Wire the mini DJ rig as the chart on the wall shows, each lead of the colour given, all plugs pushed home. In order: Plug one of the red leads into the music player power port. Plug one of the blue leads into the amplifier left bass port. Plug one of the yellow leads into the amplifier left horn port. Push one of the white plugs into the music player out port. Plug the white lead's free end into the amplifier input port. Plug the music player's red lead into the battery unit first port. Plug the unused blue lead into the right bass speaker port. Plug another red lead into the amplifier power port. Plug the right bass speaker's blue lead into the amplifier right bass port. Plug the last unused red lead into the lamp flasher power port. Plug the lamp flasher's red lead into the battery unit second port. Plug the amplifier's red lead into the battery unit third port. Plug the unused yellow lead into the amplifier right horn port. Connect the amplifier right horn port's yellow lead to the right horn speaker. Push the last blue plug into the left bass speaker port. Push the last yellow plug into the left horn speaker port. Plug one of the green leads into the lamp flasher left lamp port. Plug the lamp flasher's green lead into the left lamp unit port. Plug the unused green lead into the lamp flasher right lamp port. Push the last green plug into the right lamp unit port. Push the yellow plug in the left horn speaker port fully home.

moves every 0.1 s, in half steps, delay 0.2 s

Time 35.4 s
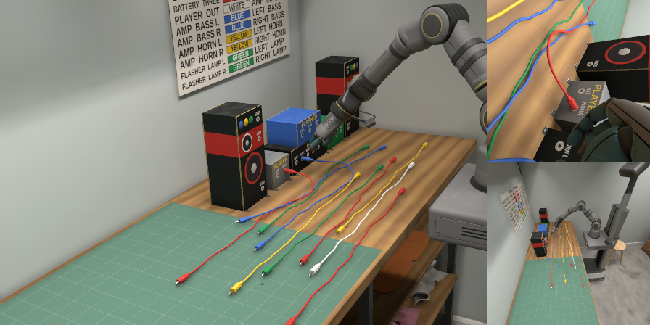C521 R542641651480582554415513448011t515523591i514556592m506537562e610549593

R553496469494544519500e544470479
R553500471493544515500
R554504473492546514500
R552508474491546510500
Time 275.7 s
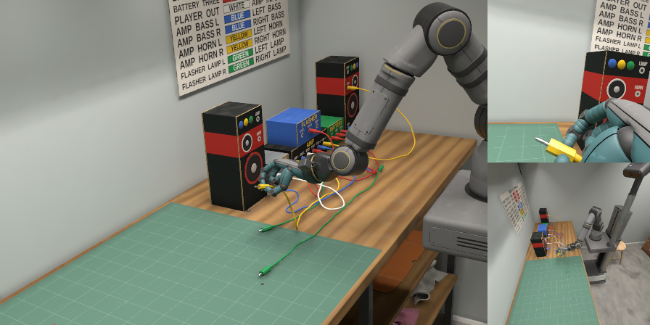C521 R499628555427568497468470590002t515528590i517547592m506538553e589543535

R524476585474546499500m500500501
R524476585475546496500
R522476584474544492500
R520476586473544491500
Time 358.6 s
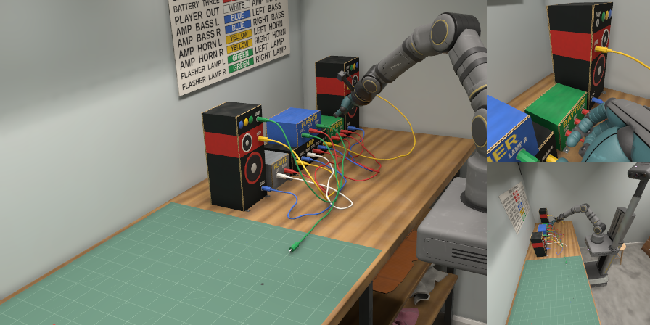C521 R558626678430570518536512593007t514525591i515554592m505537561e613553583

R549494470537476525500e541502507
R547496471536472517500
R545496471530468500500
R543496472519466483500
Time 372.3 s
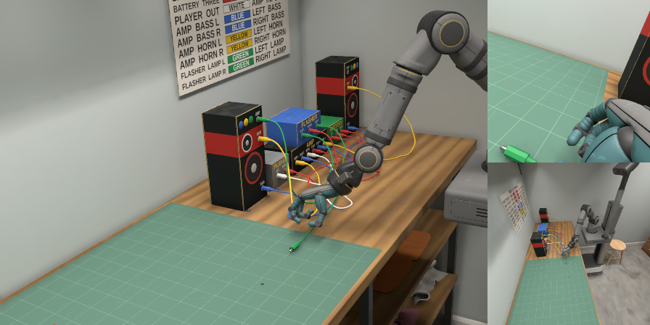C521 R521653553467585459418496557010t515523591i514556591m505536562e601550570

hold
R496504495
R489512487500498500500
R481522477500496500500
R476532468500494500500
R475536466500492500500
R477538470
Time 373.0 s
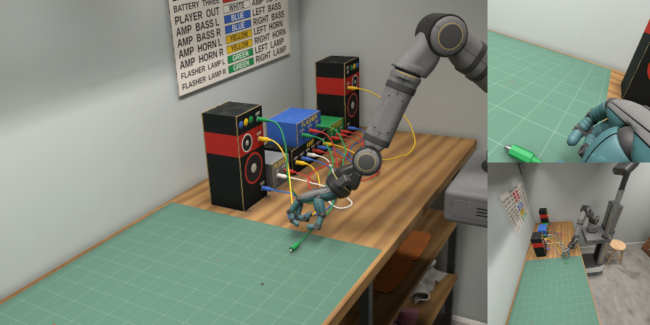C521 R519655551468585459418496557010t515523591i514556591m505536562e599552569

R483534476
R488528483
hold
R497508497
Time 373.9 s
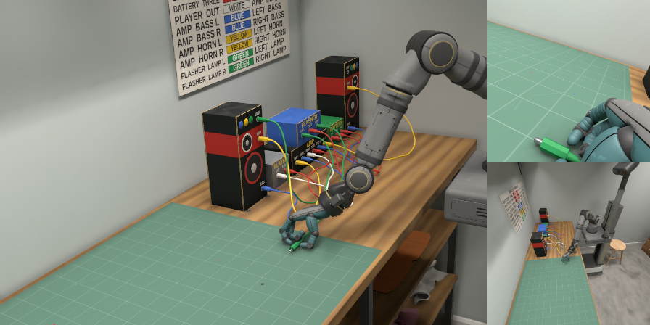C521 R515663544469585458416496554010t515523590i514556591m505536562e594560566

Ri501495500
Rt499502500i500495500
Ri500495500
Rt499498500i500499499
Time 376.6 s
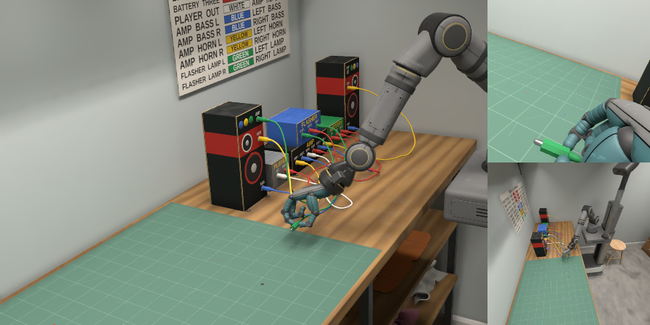C521 R516650546469585458416496554003t515527590i516548592m506537554e601551566

R526456556507516495500
R537454580509522495500
R546452598511528494500t501504499i500496498
R551454614511532494500t501505498i500495497
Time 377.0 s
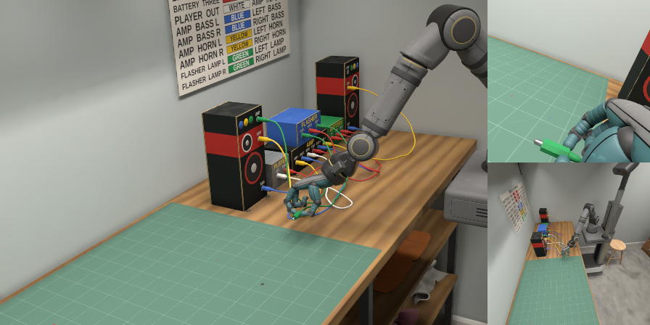C521 R518645551468587462419496559003t515527590i516548592m506537554e605547565

R554454623513534493500m500500499
R556458629513534493500t501506497i501494496
R559460630513534493500t501507497i501493496
R559462632511534496500
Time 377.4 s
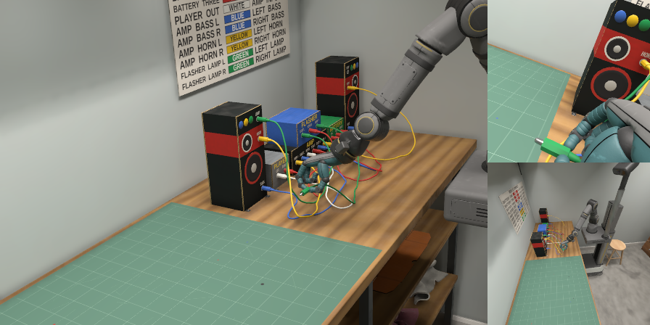C521 R526638569465590473430494571002t516528590i515548592m506537554e613541564

R559466632512536498500e539478507
R558466632512536498500t501508497
R558468632512536498500
R558468632511536500500
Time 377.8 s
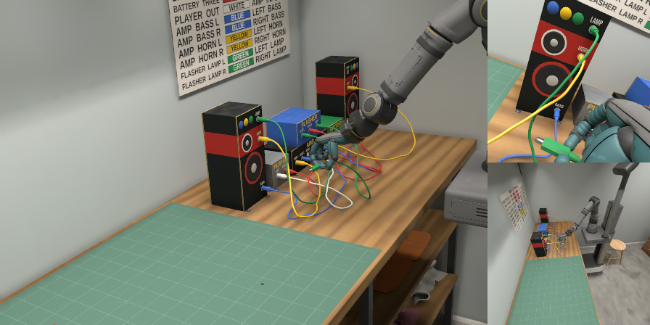C521 R535631590463592485444491583002t516528590i515547591m506537553e621536565

R559468632509536501500
R559468632508536504500t500506498i501494498m500501499
R559468632508536504500t500503499i501496499
R558468632506536504500m500500501
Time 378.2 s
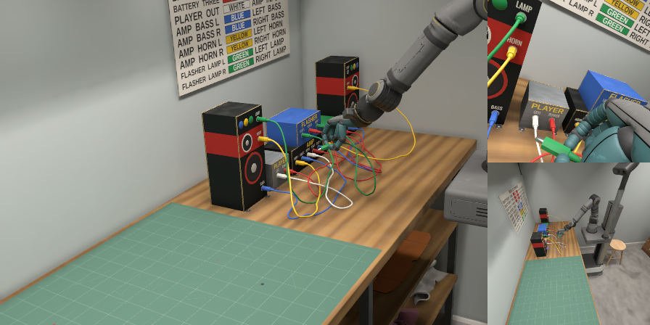C521 R544626611461592498461486591002t516528590i515548591m506537553e626533568

R558470632506536504500
R556470633505536507500
R556470633503536508500
R556470633501536510500
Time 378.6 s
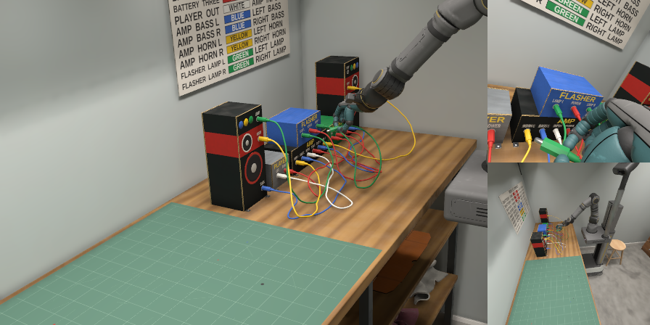C521 R553621632459591508480482596002t516528590i516548592m506538554e629532573

R558470632500536511500e476510511
R556470633498536511500e468514511
R556470633497536510500e461516516
R556470635495536510500
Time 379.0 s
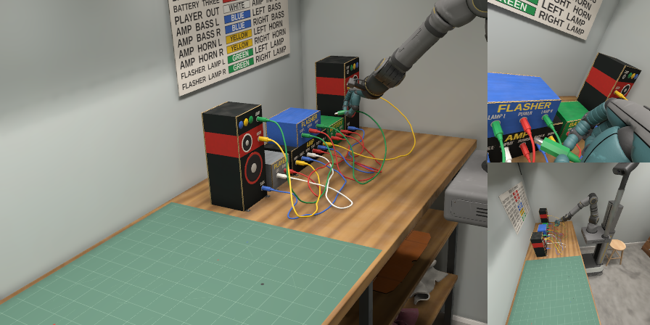C521 R561617653457589517500482598002t516528590i516548592m506538554e628533575

R554470636496534512500
R554472636494534513500i500495497m500500501
R553472636494534513500t501505498m499500500
R553472636491534512500i501494496m500500499
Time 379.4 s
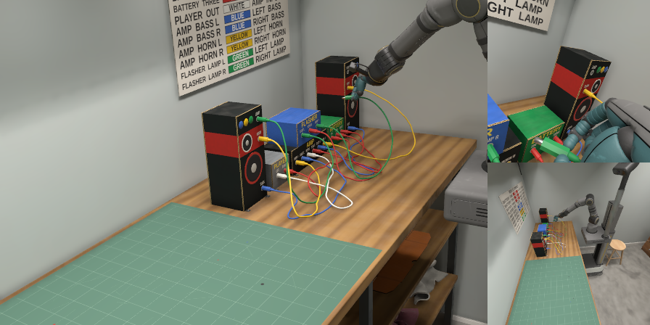C521 R570612675456587523520485597002t516528590i516548592m506538554e622535580

R553472638489534512500t501506497i502493496
R551476639489534512500t500507497
R549478639489532512500t500508497i501492496
R544484635489532510500e520550605
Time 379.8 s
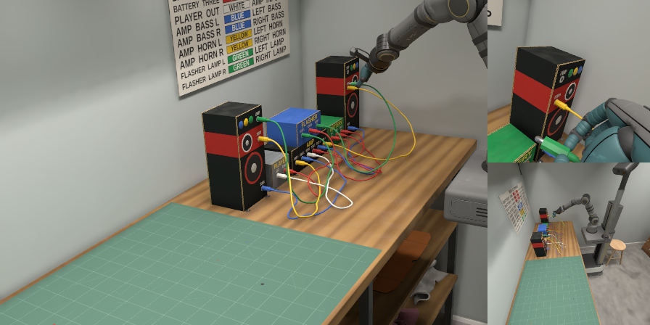C521 R578608696455585527539491592002t516528590i516547592m505538553e624537594

R537488627489530510500e525562608
R526496614490526508500e523568600
R515502596494520506500e511574585
R502508571496512506500e499564562
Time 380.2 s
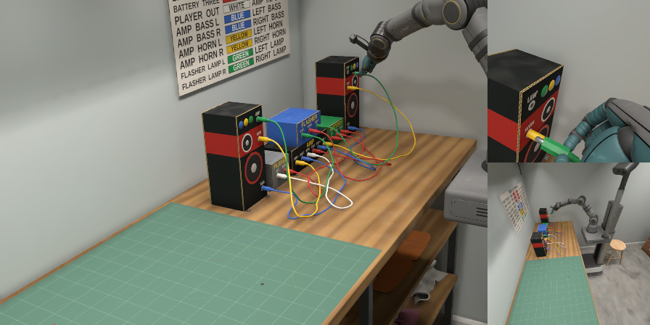C521 R584606717455585529554500584002t516528590i515547592m505538553e626545611

R494514549e491552541
R490512527e492532524
Rt501507497i502493496
Rt501505498i501495497m500500499
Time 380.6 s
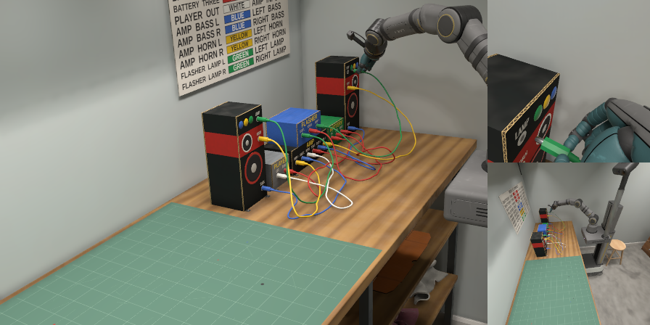C521 R584607728455584530559504580002t516528590i515547592m505538553e627555622

Rt501503498i501497498m500501500
Rt500503499m500500501
hold
hold
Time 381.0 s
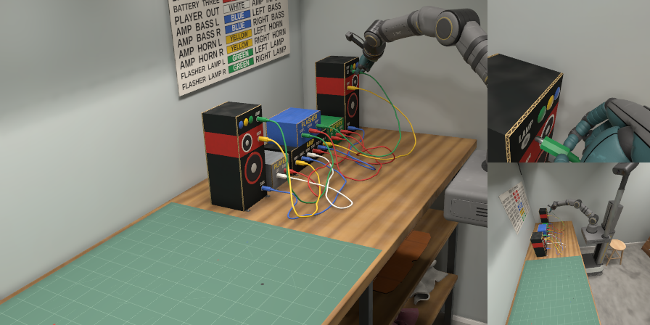C521 R584608729455584530559504580003t516528590i516548592m505538553e627557624

hold
hold
R502498499
hold
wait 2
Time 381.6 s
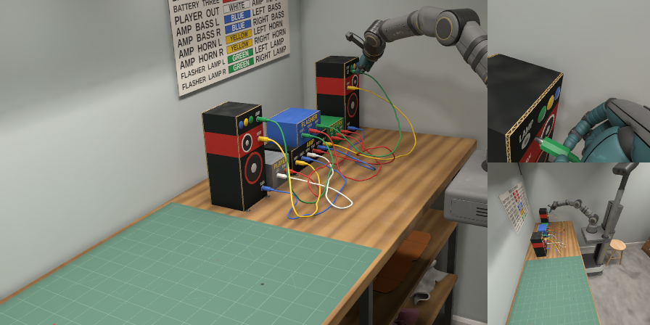C521 R584608729455584530559503580003t516527590i516548592m505538554e627557624

R493500498495498491500
R490498497490494482500t500504498i500496498
R489498498e497528520
R492498501492496490500e499524515
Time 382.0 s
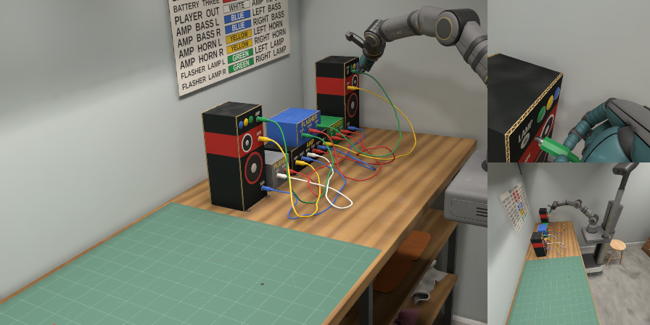C521 R584607729456585529559503581003t516527590i516548592m505538554e627557624

R493498505
R491498505
R489500506
R491500505
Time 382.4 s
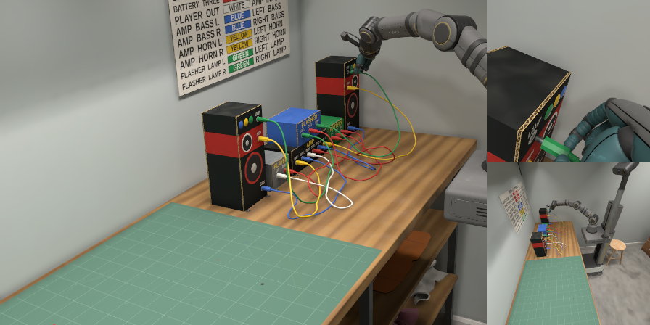C521 R582607729461589524557503582002t516528590i515548592m505538554e626561626

R493500505
Rt501505498i501495498m500500499
Ri501494497
Rt502507498i501493497
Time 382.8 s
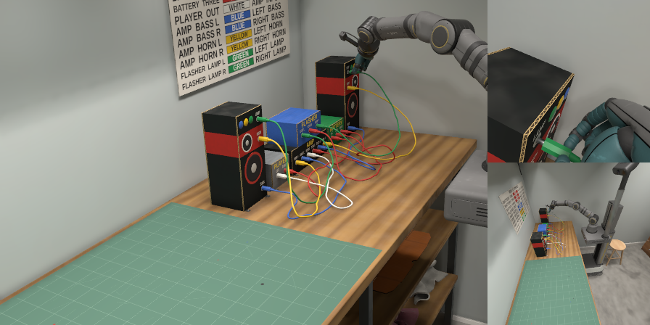C521 R581607730461589524558503582002t515528590i515548592m505538554e625564627

Rt502507497i502493496
Rt502508497i502492496
R494500500t502513494i502488493
R490502501503500501500t502515492i502486491
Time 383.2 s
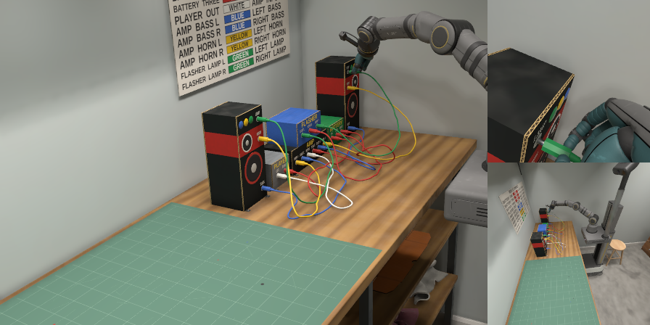C521 R581607730461589524558503582002t515528590i516547592m506538553e625564627

R485502501503500503500i502485490
R484502502t503515492
R482500504501498504500i503485491
R483500506
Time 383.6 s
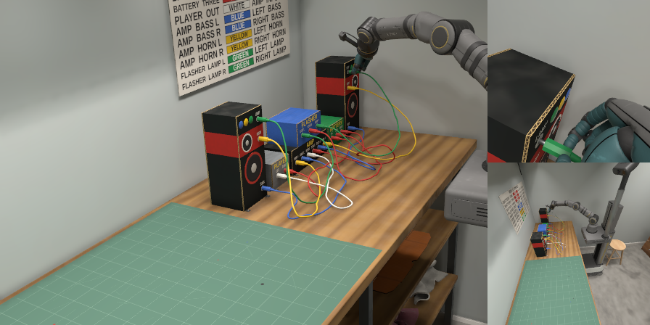C521 R581607730460588525558503582001t515529590i515547592m506538553e625564627

R481502507501498502500
R479502507
R479502505
hold
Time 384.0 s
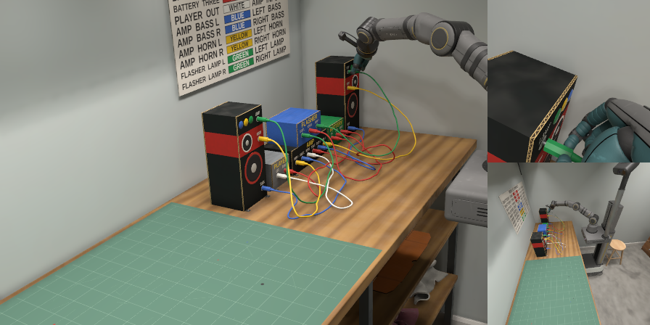C521 R580607731459588525557503582001t514529590i515547592m506538553e624565628

hold
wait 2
R493500505t503511495i502488494
R499500509t501504498i501496498
Rt500499500i499500500
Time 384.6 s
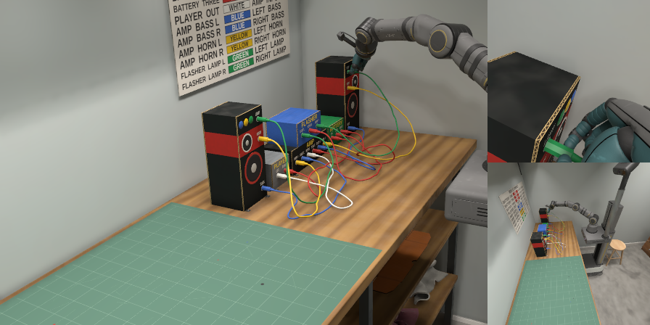C521 R579607731459588525557503582001t514529590i515548592m506538553e624567628

R500498506t501499500i499501500
R504492501t501499500i499503500
R511482494t501498500i500503500
R517466483498500501500t501497500i500503499
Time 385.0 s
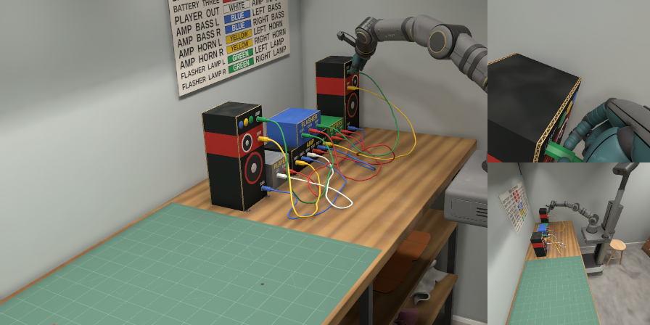C521 R579607732458587525557503582003t513527590i515548592m506538553e624567629

R520456467496498501500i500502500
R517454445489492506500t500499500i499503500m500499503
R510458420482488510500t500499500i499505500m500499506
R494470398476482515500t500494501i499509500m500499506e563422456
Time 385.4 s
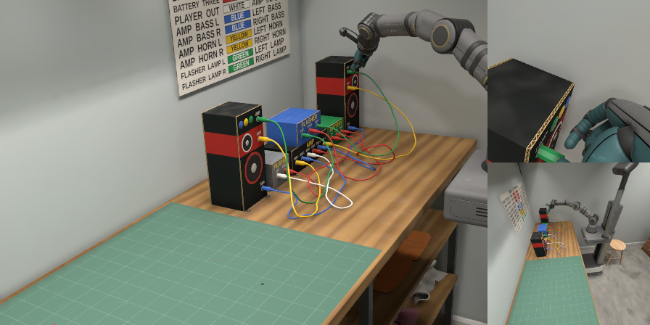C521 R581603730458587525557504582008t514524590i515551592m506538553e626562627

R479484382472478516500m500500505e569434461
R466498374467476516500m500500504e565450468
R455506372465476515500e560466477
R447512374465476515500e554482489
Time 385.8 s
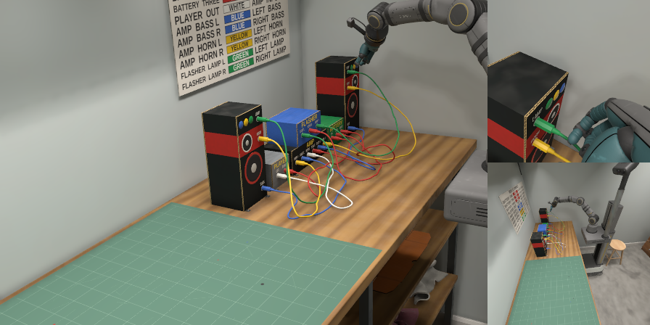C521 R581598718452587515551514585013t514521590i514558592m506536559e635549620

R443516376465474515500e549494500
R440520379464474513500e541506509
R436522380462474513500e532514518
R432524386464476511500e523524528
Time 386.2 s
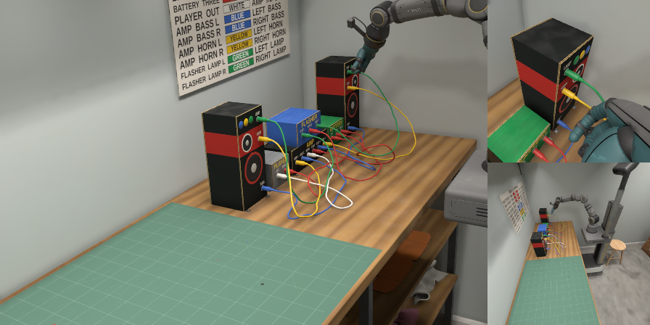C521 R574599697445583493538533586018t514518591i514561592m506536562e644545617

R432524392464478511500e511528532
R434522404467480508500e503536537
R436518421470482506500e492538537
R441514447476484504500
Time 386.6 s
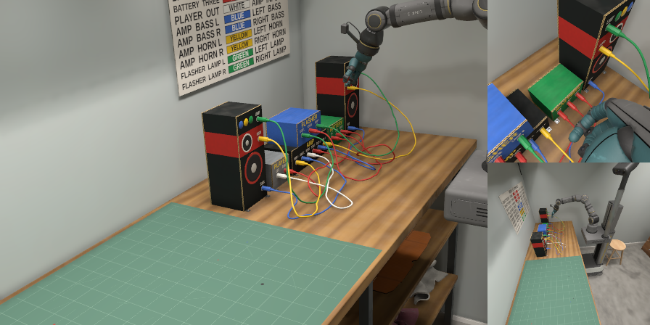C521 R563603676442575468523553582018t514518591i514561592m506536562e648547620

R449512469482488504500
R466508487488492502500m500500501
R481504494
hold
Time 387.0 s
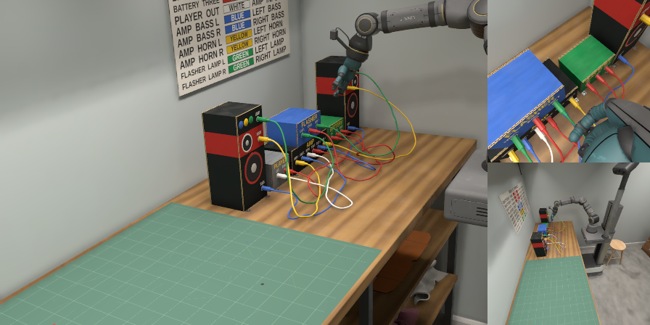C521 R553606665444567452514565575018t514518591i514561592m506536562e645553625

hold
hold
R489498487498498501500
R477498472496498499500
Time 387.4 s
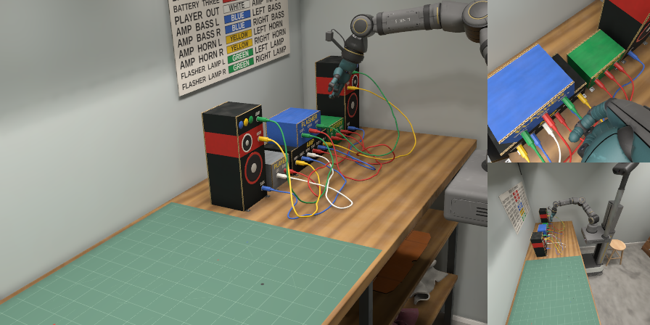C521 R551606664444566449512567573018t514518591i514561592m505536563e643555627

R461498450490494497500
R449498433488494496500
R436498416483492495500
R425498403482490496500
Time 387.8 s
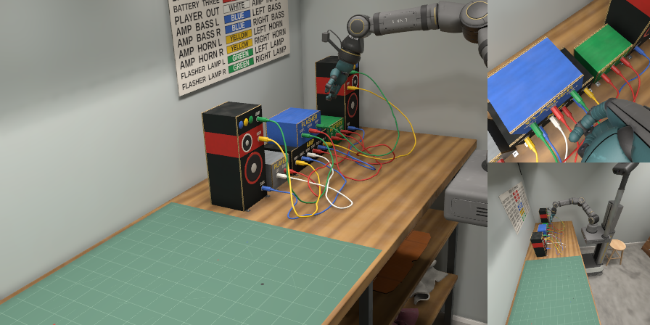C521 R547606659446565447512569571018t514518591i514561592m505536563e642555627

R420496395479488495500e439526501
R420496393481488494500e434530498
R427498403482490496500e434528494
R436498415483492495500
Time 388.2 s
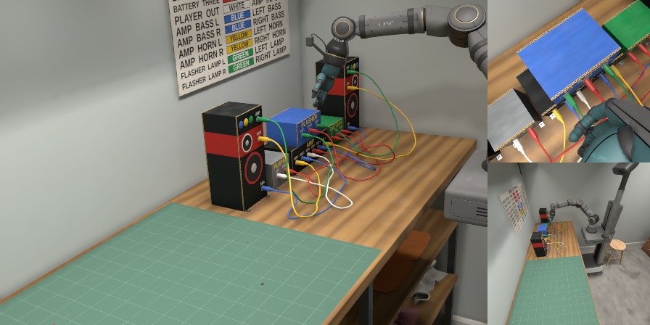C521 R536605644450560437510575565018t514518591i514561592m505536563e634557626

R448498431486492496500
R460498448490494497500
R476498468
R488500483
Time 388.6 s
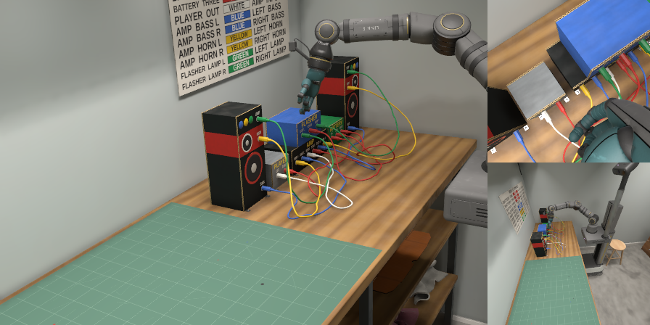C521 R527605631455556431509580559018t514518591i514561592m505536563e623561625

hold
hold
hold
hold
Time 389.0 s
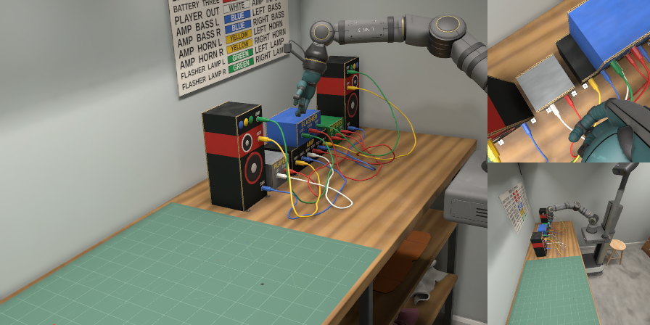C521 R524605627456555429509581557018t514518591i514561592m505536563e620562624

R504508492492512503500t500505500i500495500e519502512
R507516483485522505500e535504521
R506524475478532510500i500495500e547504526
R505530471476536511500i500496500e549502523
R498534471475538513500t500502500e545508524
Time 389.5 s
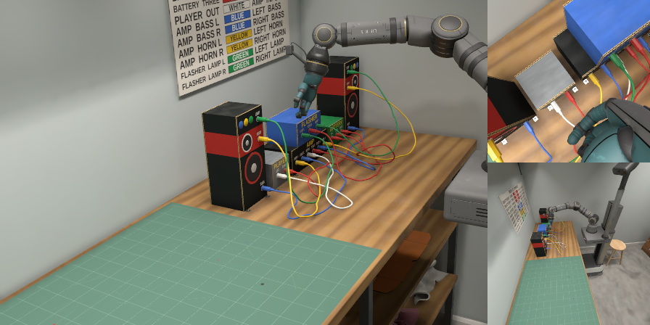C521 R524607626451551430511584553013t514521591i514557592m505536563e622563625

R494536472475540513500i500498500e538516525
R489534474476540515500t500503500
R484532474476540515500t500502498i501496498m500500499
R478528474476540517500t500500499i500499500m499500500
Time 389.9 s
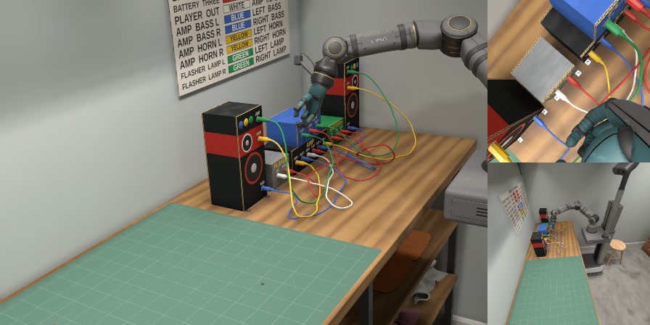C521 R523612621433538436515591539009t514524591i515554592m506536563e629564629

R474526475476540517500t500501499i500497499m500500499
R469522477478538516500t500500501i499502501m500501500
R467518478480534516500i500501500
R465514480487524511500m500500501
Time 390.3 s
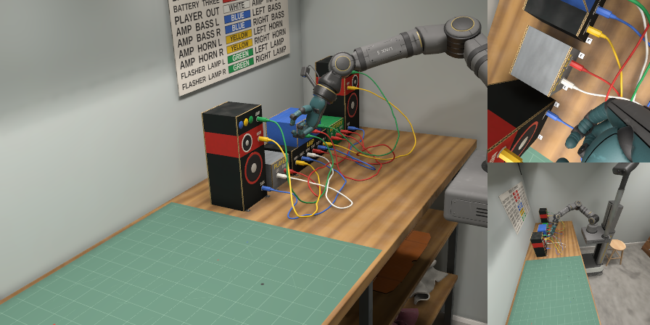C521 R519616618418524449513596523006t514525590i515552591m505536562e632565631

R466510482
R477506489
hold
R496500499
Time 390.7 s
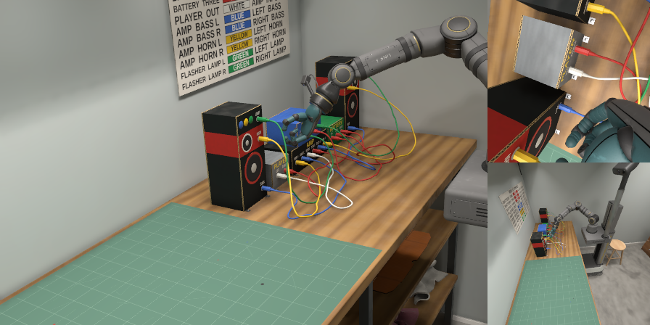C521 R513618615411515458510598515007t514525591i515553591m505536563e630564629

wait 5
R501500502
hold
R499500503
hold
hold
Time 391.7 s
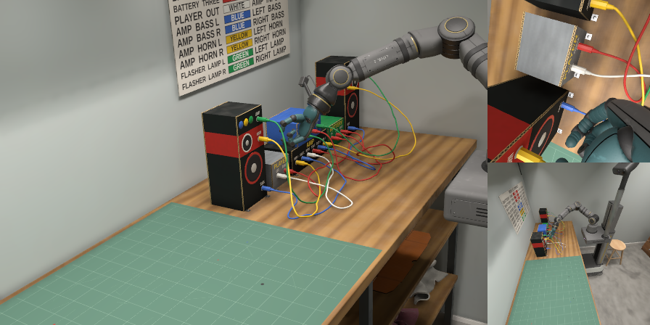C521 R512618614410515458510598515007t514525591i515553591m505536563e628565629

hold
R490502495
R480504490
R467506486
R460508484
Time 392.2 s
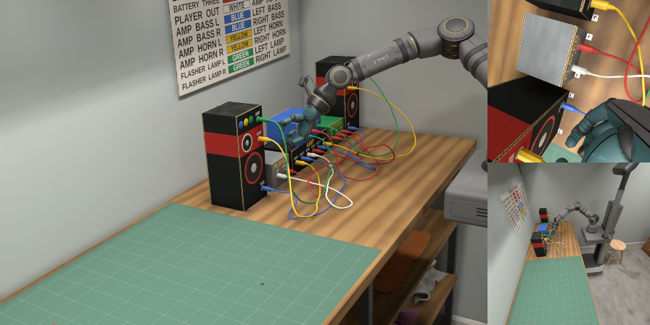C521 R512618614410515458510598515007t514525591i515553591m505536563e628565629

R463506486
R470506487
R482502491
hold
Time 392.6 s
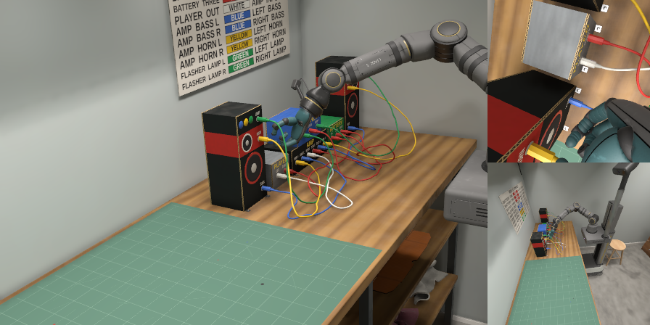C521 R506619612411516458510598515007t514525591i515553591m505536563e622567628

hold
hold
Rt500503499i500497500
Rt500505499i500495500
hold
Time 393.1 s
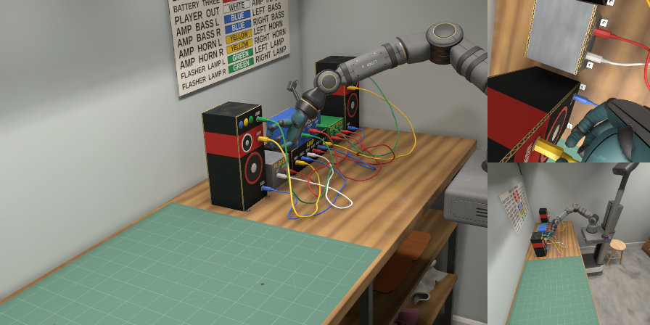C521 R504620611410515458510598515007t514525591i515553591m505536563e620567627

Rt500503500i500495500
Rt500497500i500495500
Ri500497500
Rt501505497i501495497m500500499
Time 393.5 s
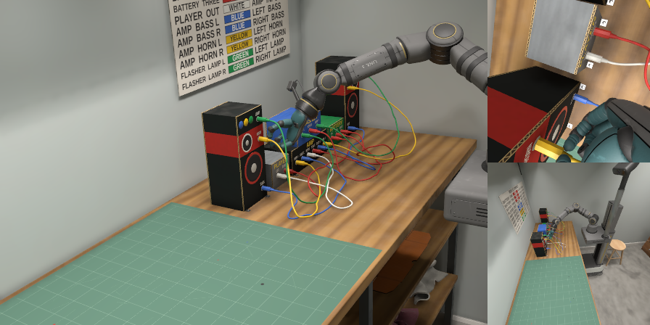C521 R504620611410515458510598515001t514529590i515548592m505536563e620567627

Rt502512494i502490493m500500497
Rt502517491i503486489
Rm500500497
Rt502513494i502489493m500500497
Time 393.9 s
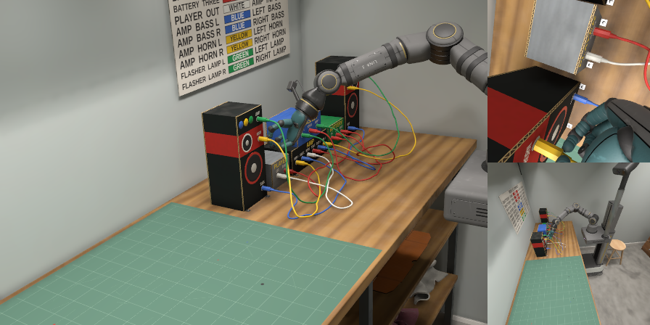C521 R504620611410515458510598515001t515528590i516547592m505536561e620567627

R497500503t502512494
R493500505t500498503i499502503m500500504
R489498506t500502502i500501502
R489496504t500503502m500500504
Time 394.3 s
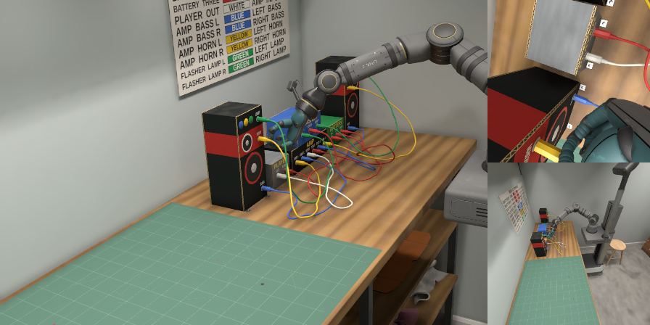C521 R504620611410515458510598515000t515533589i516542589m505536558e620567627

R489494504
R488496502t501503501
Rt502504498i501494497m500500499
Rt503509494i502488492m500500497
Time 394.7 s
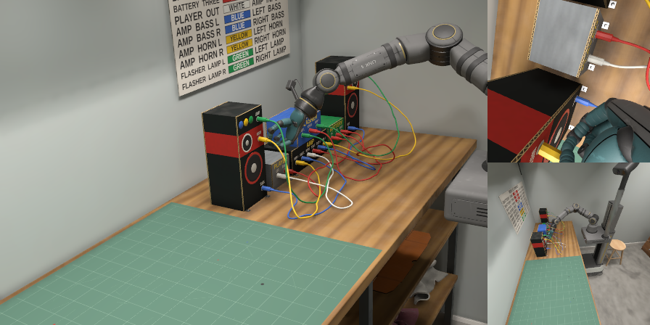C521 R503619612410516458510598515000t513535589i516544591m505536562e620568627

Rt504513491i503484489
R498500501i502485490m500500497
Rm500500497
Ri503486490
Rt504514491m500500497
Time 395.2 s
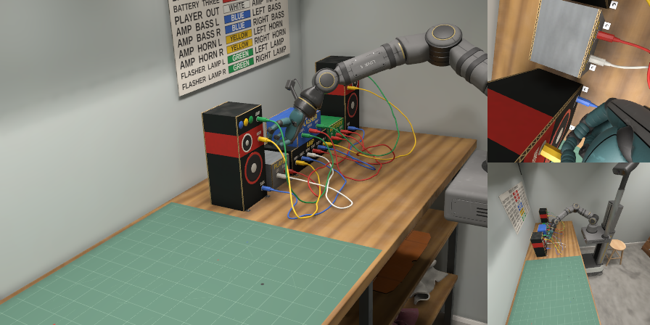C521 R503619612410516458510598515000t513535589i516542591m506536559e619568627

hold
Rt504513492i503487491
R500500500t503505496i501495495m500500501
Rt502494500i499507500m500501503
Rt501488502i498513501m500500505
R499498498t501488502i499513502m500500505
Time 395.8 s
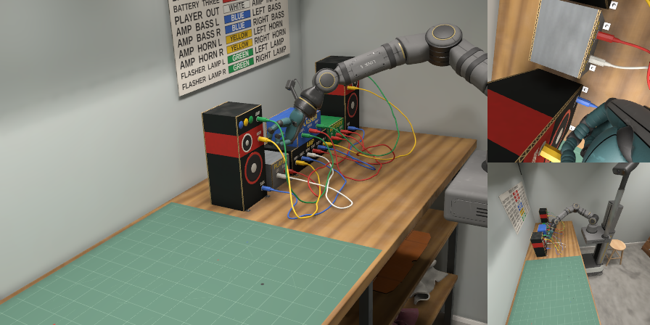C521 R503619613410516458510598515000t513535589i516542591m506536556e620568627

R494498496t500490502i498508501
R491498493
R488500491t500499500i499500500
R489500493t500501500
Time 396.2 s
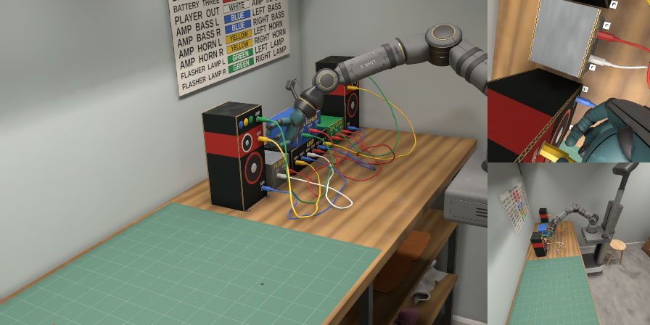C521 R503619612410515458510598515009t514524590i515555592m506536561e620568627

R492500494i500499500
R495498498
hold
Rt501504500i501496500
